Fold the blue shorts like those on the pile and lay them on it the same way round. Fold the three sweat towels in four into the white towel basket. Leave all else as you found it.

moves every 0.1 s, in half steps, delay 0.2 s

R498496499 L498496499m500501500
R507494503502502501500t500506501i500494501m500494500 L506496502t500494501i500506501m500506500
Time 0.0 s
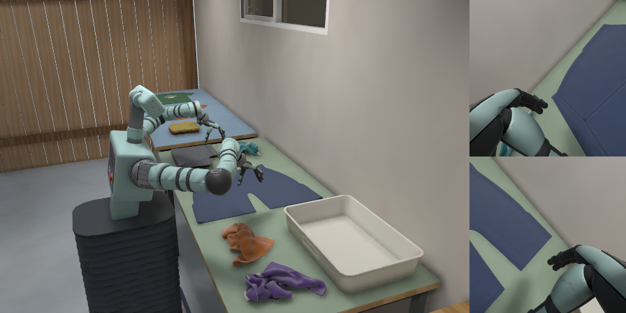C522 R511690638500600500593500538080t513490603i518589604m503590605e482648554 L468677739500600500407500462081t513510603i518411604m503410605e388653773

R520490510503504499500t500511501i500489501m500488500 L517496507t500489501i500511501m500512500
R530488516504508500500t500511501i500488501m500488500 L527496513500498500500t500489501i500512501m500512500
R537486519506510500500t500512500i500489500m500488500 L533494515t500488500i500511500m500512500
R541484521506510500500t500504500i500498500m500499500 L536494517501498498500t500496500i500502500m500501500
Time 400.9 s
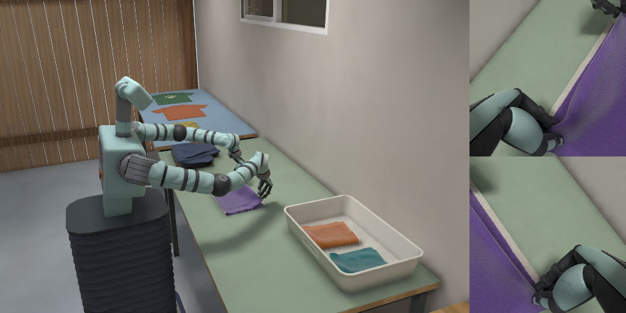C522 R527721660466593486577535554000t511524604i517535603m503539606e479671592 L500720709467594487407466485000t513474604i518461604m503462605e420664734

R513514505499500502500 L511508505
L506502502
R499498497
L496496498
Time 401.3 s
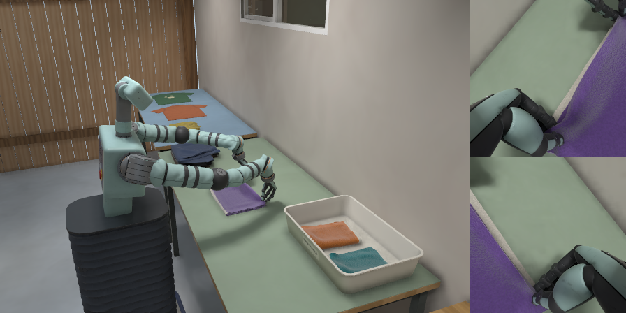C522 R531726662464592486576538553000t511524604i517535603m503539606e477669602 L503723711466593486408464486000t513474604i518461604m503462605e424666730

hold
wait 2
R494496498
R493494497 L496496500
hold
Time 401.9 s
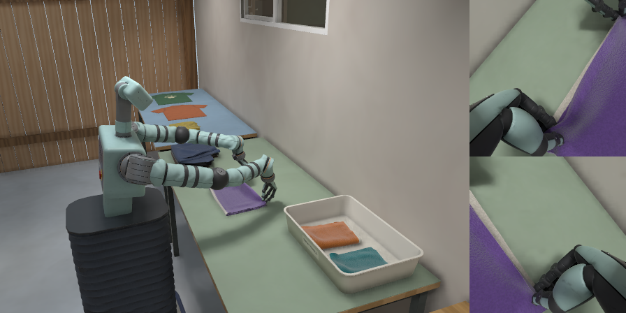C522 R531726662465592486576537553000t511524604i517535603m503539606e477668603 L503723711466593486408464485000t513474604i518461604m503462605e424666729

R495496496
hold
hold
Rt505529488i498489493m501493495 Lt503473488i497515491m501506495
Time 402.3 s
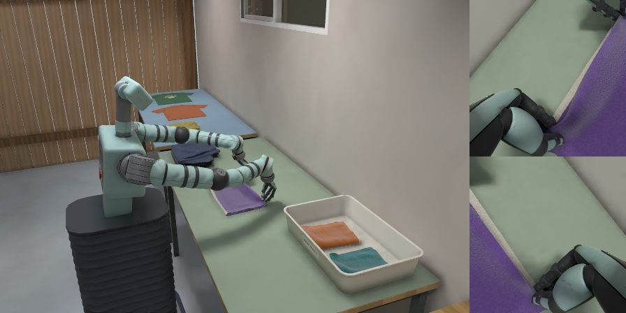C522 R530726662465592486576537553000t511524604i517535603m503539606e477669602 L503723711466593486408464485000t513474604i518461604m503462605e424666730

Rt503511497i500508502m500510501 L496492498t501491497i500496500m500489501
Rt502489500i501530504m500526501 L496490498t500513500i500474502m500472501
Rt501480500i501534503m499530500 L498490499t499522500i501470501m500466501
Rt501475501i500528500m499524499 Lt499526500i499472499m500474499
Rt500485500i499517498m500514498 Lt499515500i499483498m500486498
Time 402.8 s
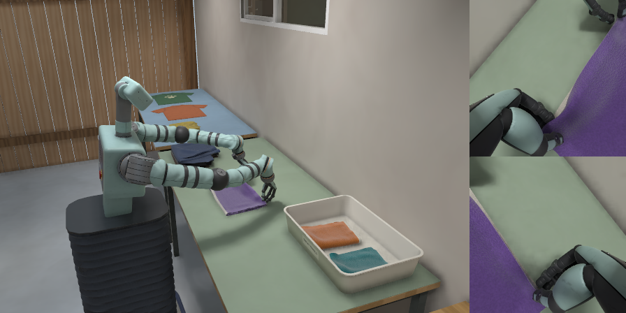C522 R530726662465592486576537553015t513524604i518550606m504553607e477669602 L503722711466593486408464485016t513476604i519449606m503446607e424665730

Rm500507499 Li499492499m500495499
Rt500499500i500504500
Lt500499500
Li500501500
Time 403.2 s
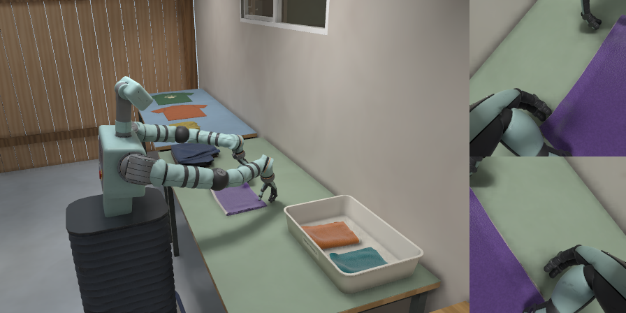C522 R530726662465592486576537553055t513505604i517573605m504573605e477669602 L503722711466593486408464485057t512496604i518426605m503427605e424665730

hold
R496496498
R502496501502500494500 L504496502502500496500
R508494501505500489500 L509496504504500491500
R512496503506500485500 L514496503506500485500
R514496503507502483500 L516496504507500483500
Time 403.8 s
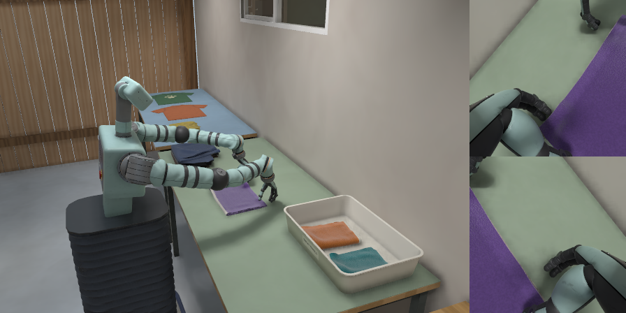C522 R531726662466593486576536554056t513505605i518574605m504574605e477669602 L504722711467593487407465485056t512495604i518426605m503426605e424665730

R516494504508502481500 L515494506508500481500
R515494506508500480500 L515492506508500480500
R513490505509500478500 L515488506509500478500
R514482503509500478500 L515484506509500478500
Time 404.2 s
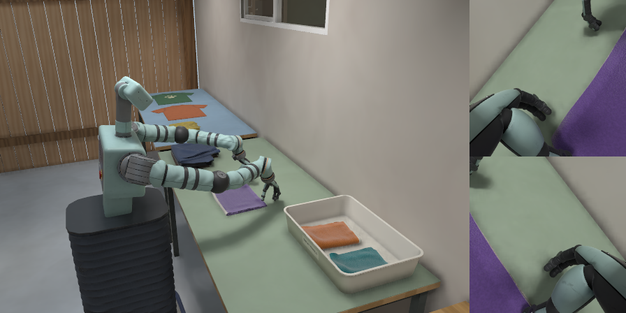C522 R535725664478597491581523555056t513505605i518574605m504574605e478670598 L508722713479597492404477484056t512495604i518427605m503426605e423666731

R508476501507500483500 L507478503508500481500
R503472499505500487500 L502474501505500487500
R498466499503500493500 L498466499
R496460498 L497458497
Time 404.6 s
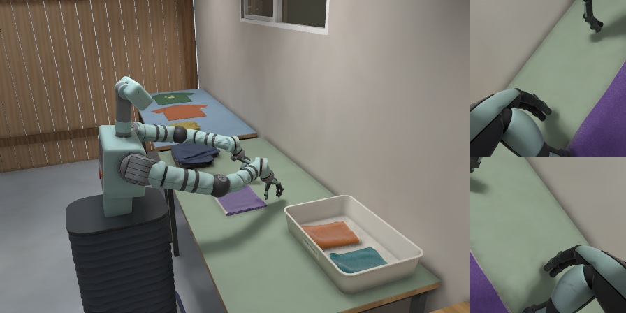C522 R539723665493600497583507556056t513505605i518574605m504574605e479672593 L512719714494600498402494483056t512495604i518427605m503426605e420666734

R494454498 L497452497
R494450498 L496450498
R493452497 L493454497
R493460497 L493460497
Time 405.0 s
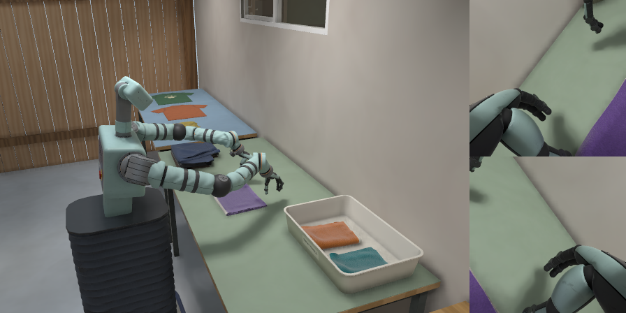C522 R539715665496600499583504556056t513505605i518574605m504574605e480670590 L512711714497600499402497483056t512495604i518427605m503426605e420663736

R495474496 L496474498
hold
R498496499
hold
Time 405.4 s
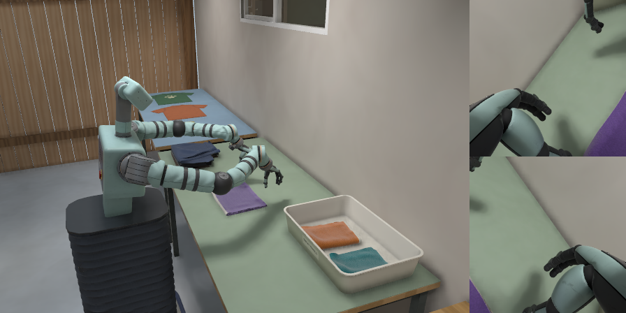C522 R538707665496600498583504556056t513505605i518574605m504574605e481667589 L511703714497600499402496483056t512495604i518427605m503426605e420659737

hold
L496496498501500498500
L496494498
R496494498e506502502 Le504502502
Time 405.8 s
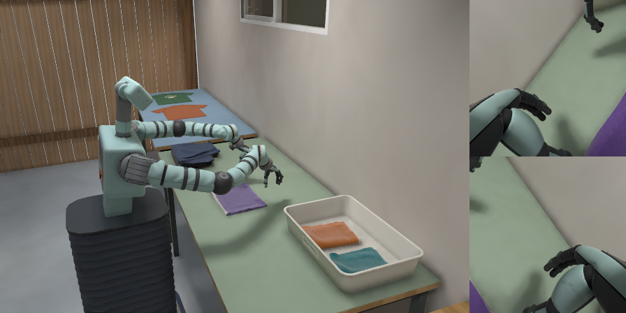C522 R538707665496600498583504556056t513505605i518574605m504574605e481667589 L511703714496600499402496483056t512495604i518427605m503426605e420659737

Re509508499 L498494499e507508505
R499496497e513516499 Le508514507
Re515520500 Le509516510
R498494499e518526499 Le511522511
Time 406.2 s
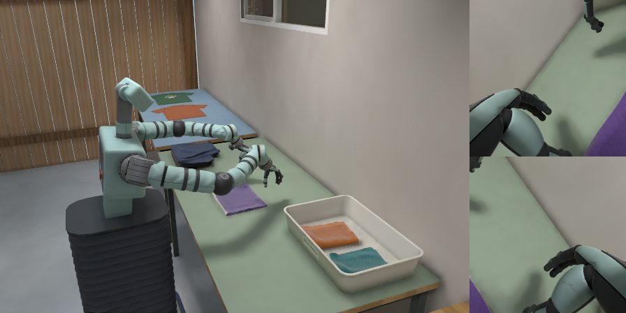C522 R538707665496600498583504556056t513505605i518574605m504574605e482668588 L511703714497600499402497483056t512495604i518427605m503426605e420660738

Re520528499 Le512524513
Re520528499 Le513524512
Re519526501 Le513522512
Re519524501 Le511522509
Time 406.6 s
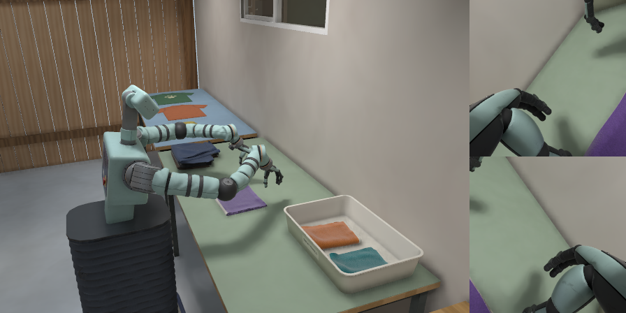C522 R538707665496600499583504556056t513505605i518574605m504574605e486673587 L511703714497600499402497483056t512495604i518427605m503426605e421664741

R496496498e516522504 L496496498e512520507
R498496499e511516505 L496498498e509516504
R496500498e507512505 L498498499e508512501
R496498498
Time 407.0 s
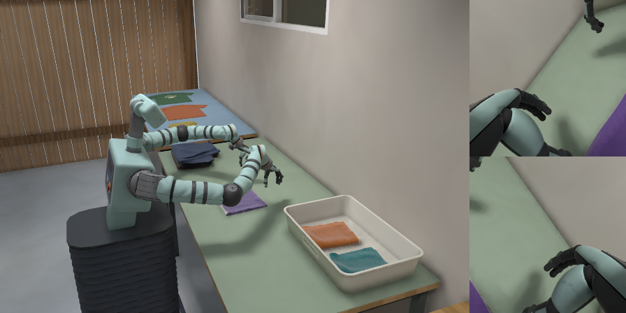C522 R538706665496600499583504556056t513505605i518574605m504574605e491679586 L511703714497600499402497483056t512495604i518427605m503426605e423669744

hold
hold
hold
hold
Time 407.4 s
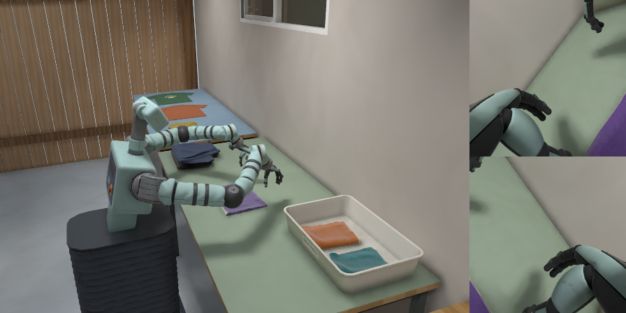C522 R538706665496600499583504556056t513505605i518574605m504574605e492680586 L511703714497600499402497483056t512495604i518427605m503426605e424670745

R490496492500494500500t500501500i500499500m500499500 L497498490500504500500t501497501i500503501m500502500
R480494485501490498500t500504500i500498500 L496496483500508500500m500501500
R475494481501488498500t500501500i500499500 L497494481500512500500t501490500i500507500m500503499
R473494481500486500500 L497494480500514500500t500499500i500500499m500501500
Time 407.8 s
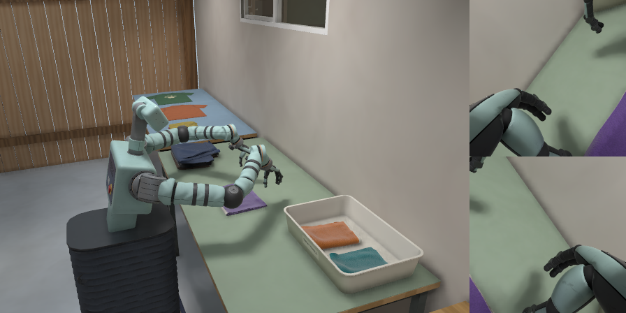C522 R538707664496600498582504557056t513505605i518574605m504574605e492680585 L511703714497600499401497484055t512495604i518427605m503426605e424670745

R471492480502486501500 L496494477499514502500t500492499i500505499m500504499
R470494479502486501500 L497496475499514502500t499503500i500498500m500501500
R470494479501484498500 L498496473500514500500m500501500
R470494479501482498500 L496494472500516500500t500504500
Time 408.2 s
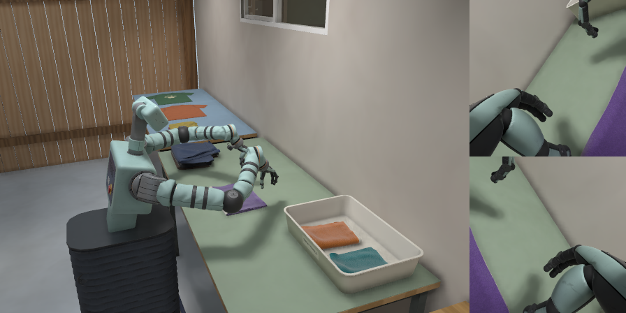C522 R532705660498600499576502565054t513506605i518573605m504573605e491682578 L511703709496600500400496494047t513489605i518431605m503429605e425670744

R469494476502482501500 L496494472500518500500
R466496478502482501500 L499496471500518500500
R466496478501480498500 L499498470500518500500
R466496478501478498500 L500496468500518500500
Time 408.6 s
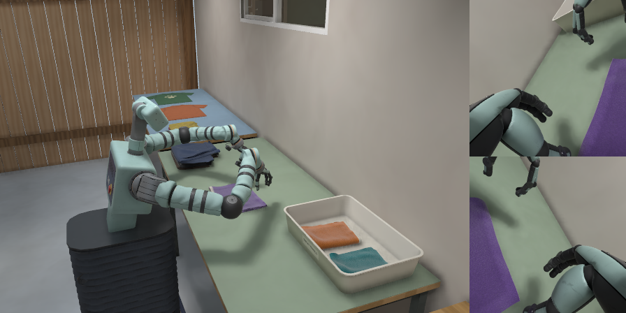C522 R526705655499600500567501575054t513506605i518573605m504573605e491683570 L511702703496600500400496506049t513491605i518430605m503430605e426671742

R467494480502478501500 L501496466499520502500
R467496480502480501500 L499496465499520502500
R467498480501478498500 L501496466500520500500
R466496482501476498500 L504496465500522500500
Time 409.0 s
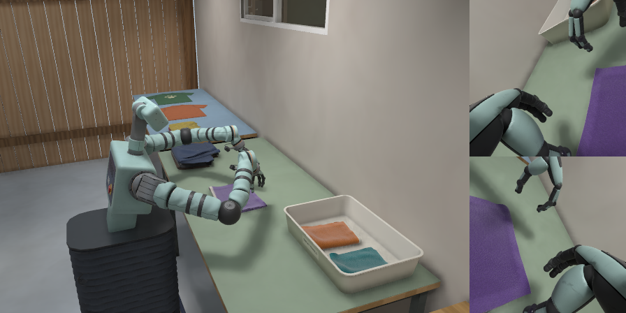C522 R519704651500600501554499584054t513506605i518573605m504573605e489684563 L511702696495600501402495521049t513491604i518430605m503430605e429671739

R467496485503478499500 L504498465500522500500
R469496485503478499500 L504498463500522500500
R470500488502478501500 L504498463500520500500
R470500490502480501500 L507500462500518500500
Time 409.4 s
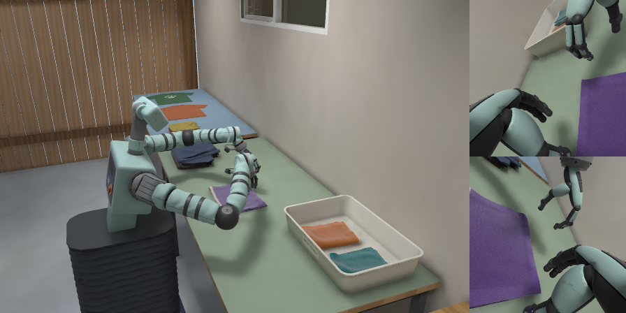C522 R512704647501600503539497592054t513506605i518573605m504573605e487686556 L513702688495600502407495537049t513491604i518430605m503430605e432672735

R470502490500482500500 L511504457500518500500
R469504492500484500500 L511506453500518500500
R469508492502484501500 L511510451500518500500
R468510494502484501500 L512512449500518500500
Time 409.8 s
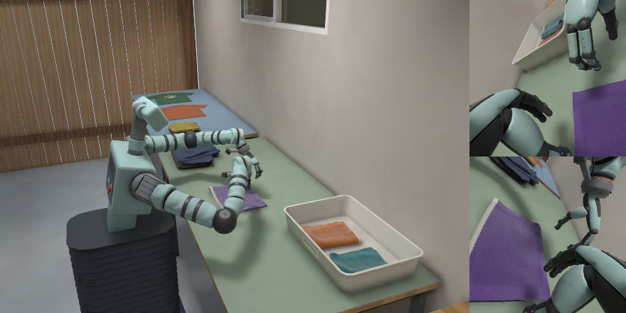C522 R505705644501600504523496597054t513506605i518573605m504573605e485687552 L515703679495600503414494551049t513491604i518430605m503430605e437673729

R470512494502484501500e493522497 L514514450500516500500
R472512495502484501500e492524499 L513518451501516498500
R476516497500484500500 L512520455499518497500
R475516498500484500500 L510520459498518499500
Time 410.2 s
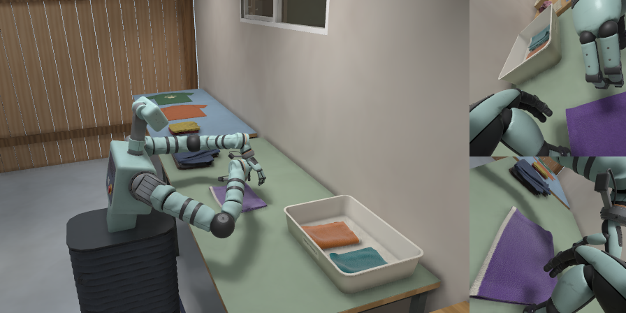C522 R499708642500600506511494599054t513506605i518573605m504573605e483690550 L519706668495600503422494562049t513491604i518430605m503430605e442675719

R477518499502484501500 L507522462500516500500
R481518499502484501500 L506520468500516500500
R486516498503484499500 L506520474500516500500
R487516499503486499500 L502520479501516498500
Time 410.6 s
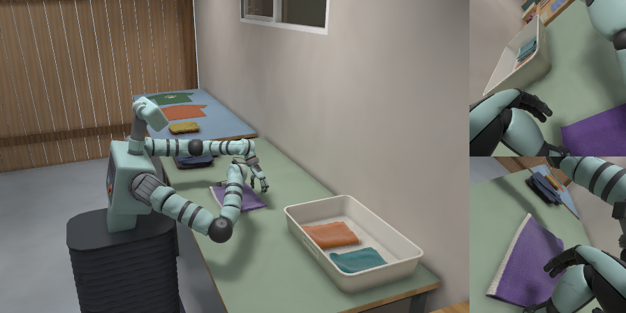C522 R494712641500600506499494600054t513506605i518573605m504573605e481694549 L522711658495600504431494572049t513491604i518430605m503430605e445677709

R491516501500488500500 L499518487501512498500
R494518500500492500500 L496518494500508500500
R496518500500496500500 L496518498500506500500
R496518500 L496518498
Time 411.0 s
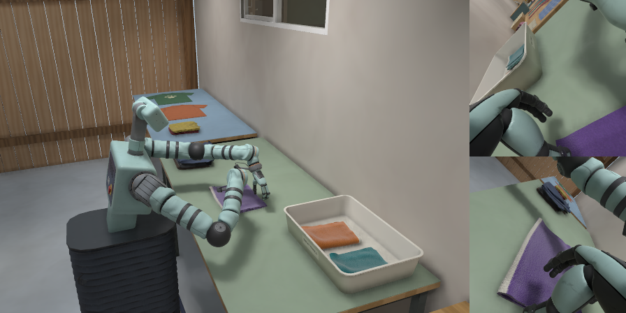C522 R492716641499600508488492599054t513506605i518573605m504573605e480698548 L523716653496600505439494579049t513491604i518430605m503430605e447678702

R496518500 L496520498
R496520500 L496520500
R496520500 L496518500
R497518501 L496516500
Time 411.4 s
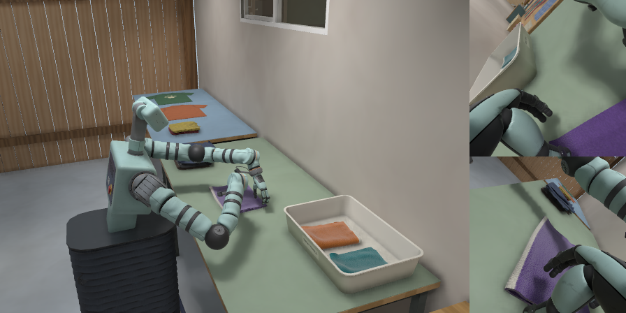C522 R491721641499600508486492599054t513506605i518573605m504573605e478701548 L523722653496600505442493581049t513491604i518430605m503430605e447681700

R497518501 L496516500
R498516499 L496516500
R498514499 L496514500
R497512501 L496512500
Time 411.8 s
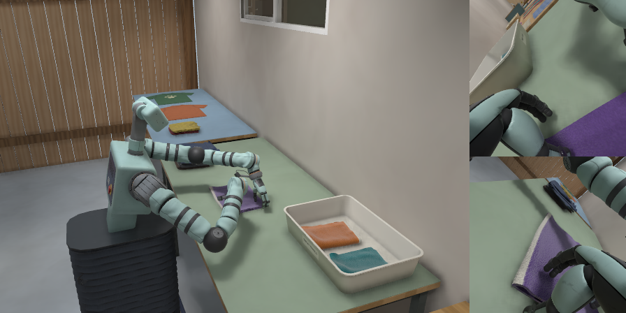C522 R491726641499600508486492599054t513506605i518573605m504573605e476703548 L523726653496600505442493581049t513491604i518430605m503430605e446683700

R497506501 L496506500
R497500501
hold
hold
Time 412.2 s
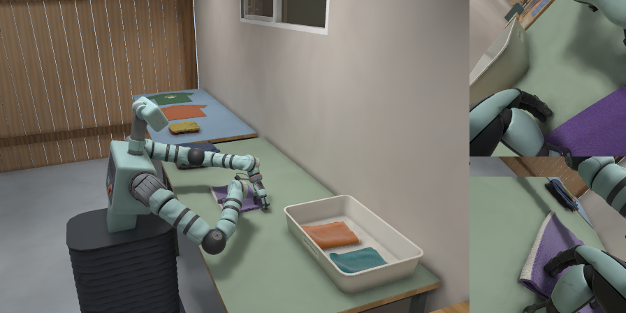C522 R491729641499600508486492599054t513506605i518573605m504573605e475705548 L523729652496600505442493581049t513491604i518430605m503430605e446685699

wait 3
Rm500501501
hold
hold
R497500501i500501500 L495500502
R497504501 L495504502
R497504501 L497506503t500501500
hold
Rm500501500
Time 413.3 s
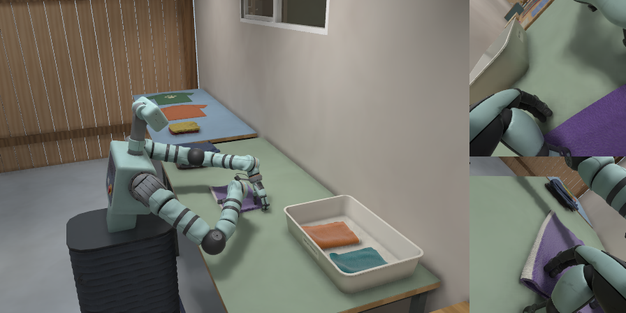C522 R491730641499600508486492599054t513506605i518573605m504573606e475705548 L523730652496600505442493581049t512491604i518430605m503430605e446685699

R499504502
hold
Rm500501500 L497502503
Lt501501500
hold
Ri500501499
Lt502502501
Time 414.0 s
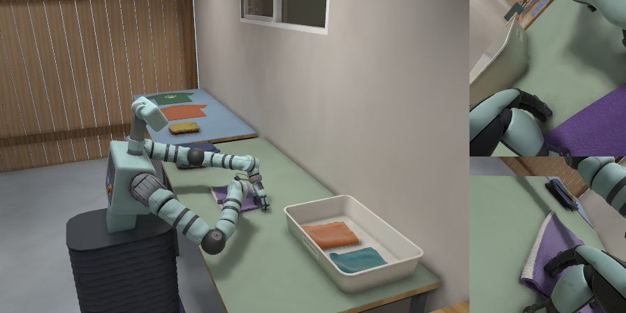C522 R491730641499600508486492599054t513506605i518573605m503573605e475705548 L523730652496600505442493581049t512491604i518430605m503430605e446685699

Rt500499500
Rt500505500i500494500m500495500 Lt501495500i500505500m500505500
R497502501
Ri500494501 Li500505500m500505500
Rt500505500i500494501m500495500 Lt500495500i500505500m500505500
Rm500495500 Li500505500m500505500
Rt500504500i500495500m500495500 L498502499500500500500t500495500i500505500m500505500
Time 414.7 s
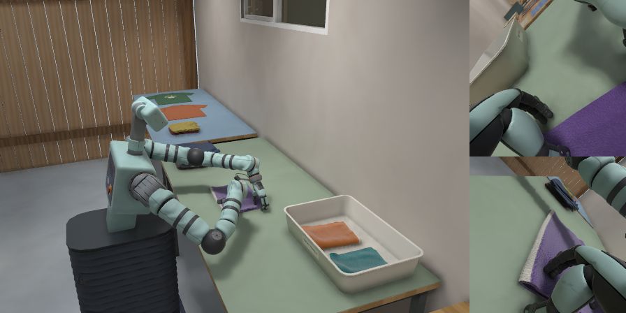C522 R491730641499600508486492599049t513508605i518569605m503570605e475705548 L523730653496600505442493581043t513490604i518434605m503434605e446685699

Rt500504500i500495500m500495500 Li500505500m500505500
Rt500504500i500495500m500495500 Li500505500m500505500
Rt500504500i500495500m500495500 L497502501t500499500i500505500m500505500
Rt500504500i500494500m500495500 Li500505500m500505500
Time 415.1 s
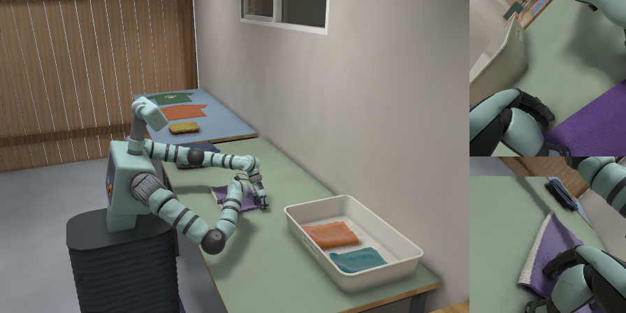C522 R491730641499600508486492599042t513512605i517567606m503567605e475706548 L523730653495600506442493581037t513489604i518440605m503440605e446685698

Rt500504500i500494500m500495500 Li500505500m500505500
Rt500504500i500493500m500495500 Li500505500m500505500
Rt500504500i500493500m500495500 Li500505500m500505500
Rt500504500i500492499m501495500 Li500505500m500505500
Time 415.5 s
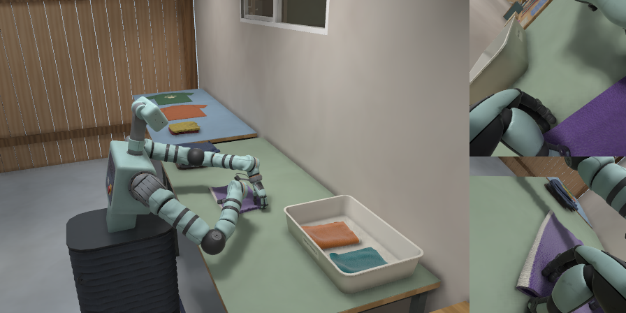C522 R491730641499600509486491599034t513517605i517563606m503564605e475706548 L523730653495600506442493581031t513490604i518446605m503446605e446685698

Rt500504500i501491499m501494500 Li500505500m500505500
Rt500505500i501496499 Li500505500m500505500
Rt500505500m500494500 Li500506500m500505500
Rt500505500m500494500 Li500506500m500505500
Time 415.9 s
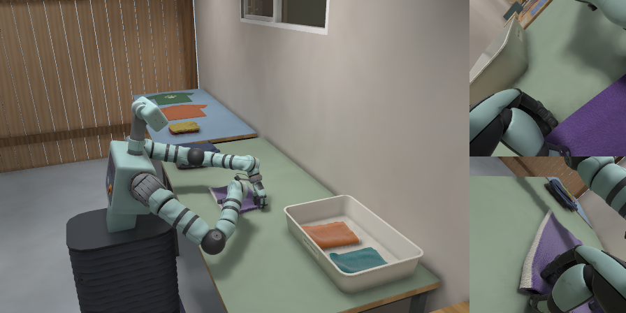C522 R491729641499600509486491599026t513521605i517559606m503560606e475706548 L523730653495600506442493581026t513490604i518451605m503451605e446685698

Rt500505500m500499500 Li500506499m500506500
Rt500505500i500499500m500499499 Li500506498m500506500
Rt500505500 Lt500495500i500503499m500502499
Rt500506500 Lt500482498i499508497m501504497
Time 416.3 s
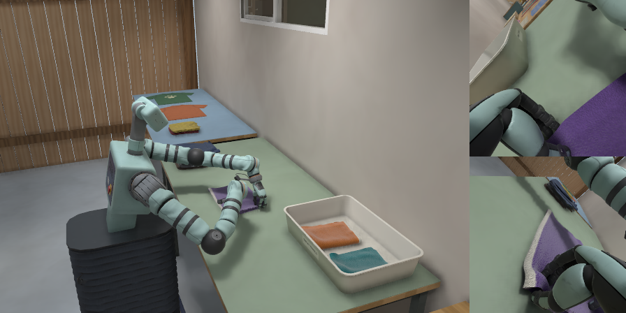C522 R491729641499600509486491599019t513526605i518557605m503558606e475706548 L523730653495600506442493581020t513490604i518457606m503457606e446685698

Rt500506500m500499500 Lt502470493i498514493m501507495
Rt500506500 Lt503462488i497519489m501510494
R498506499t500507499 Lm500509496
Rt500508499 Lt502471489m500508497
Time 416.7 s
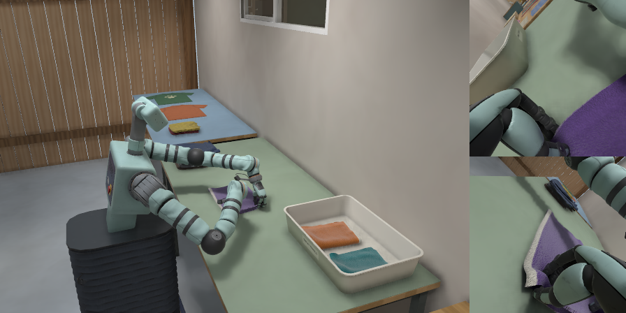C522 R491729641499600509486491599015t513530605i518558606m503559605e475706548 L523730652495600506442493581007t514483604i517465603m504462603e446685698

R498504499t500508499 Lt502471489
Rt501509497i500495499m500498499 L499504502t502471489
Rt503519491i500487496m501493498 Lt502470489
R498504499t504531485i499478493m501488497 Lt502470488
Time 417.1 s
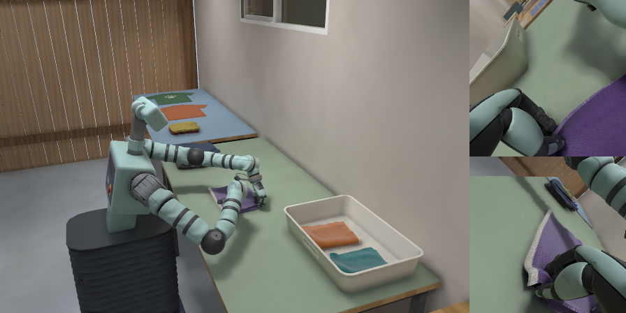C522 R491729641499600509486491599012t512534606i518558606m503559605e475706548 L523730653496600506442493581000t514477603i517465603m504467602e446685698

Rt505532483i499477492m501487496 L497502501
Rt505530484
hold
hold
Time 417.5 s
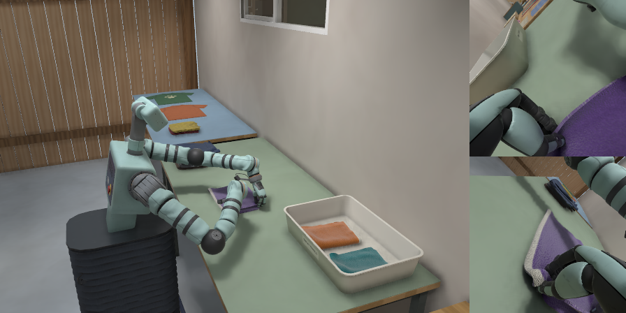C522 R491729641499600509486491599004t512540604i517556605m503558605e475706548 L523730653495600506442493581000t515476604i517464603m504466603e446685699

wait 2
R497496501 L498494504
R496488505496500500500 L495486507498500499500
R494478509 L494478510496500498500
R493472512496500498500m500488496 L493470512
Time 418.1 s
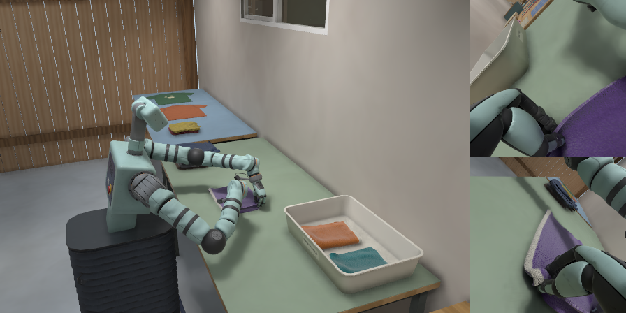C522 R491729641499600508486492599004t512540604i517556605m504558605e475705548 L523729653495600506442493581000t515476604i517463604m504466603e446685699

R493468512 L490468513496500498500
R494468510498498499500 L489468511
R494474510498500499500 L492474510498500499500
R494480509498500499500 L493480506
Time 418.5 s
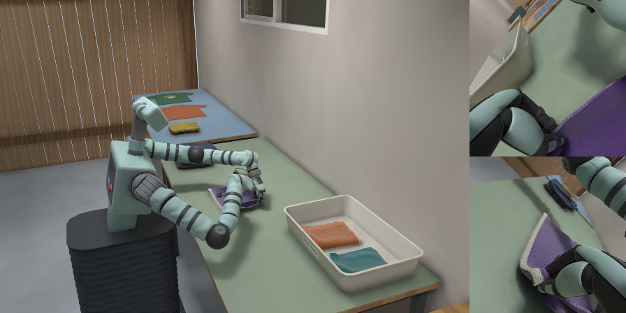C522 R490723643500600506486494599004t512540604i517556605m503557605e479701550 L522724655496600503441495581000t515476604i517463604m504466603e445684704

R496488505 L496486505
hold
hold
L496498500
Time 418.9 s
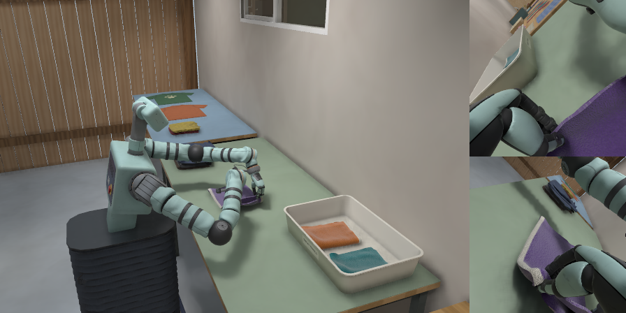C522 R490720645500600505486496599004t512540604i517556605m503557605e481698552 L521720656497600503441496581000t515475604i517463604m504466603e445683706

hold
hold
hold
R498498504
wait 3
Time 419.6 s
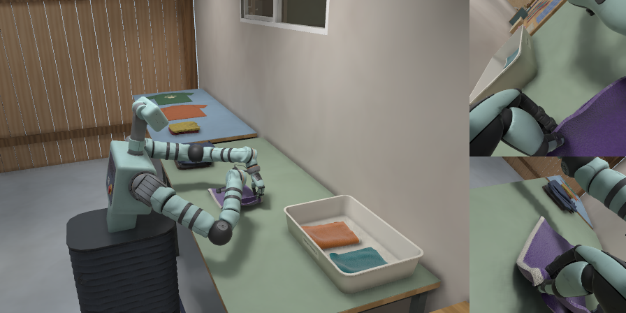C522 R490720645500600505486495599004t512540604i517556605m503557605e481699552 L521720656497600503441496581000t515475604i517463604m504466603e445683706

R495488507498500499500 L493488506498500499500
R494478510496500498500 L493476512496500498500
R492470514496500498500 L491470516496500498500
R491468518496500498500 L491470518496500498500
R489468521495500496500 L488468519494500498500
